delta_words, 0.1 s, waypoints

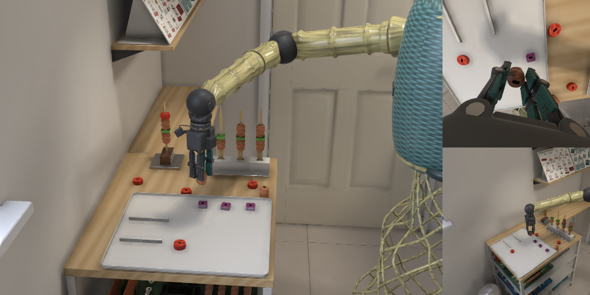R -67 886 1687, -1 100 -1, 56 1 83, 31. Base. Camera 1049, 0 43 90, 100 0 0

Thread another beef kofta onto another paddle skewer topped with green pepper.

R right 10 up 30 away 50 cw 10 tipright 1 close 8 B500500500
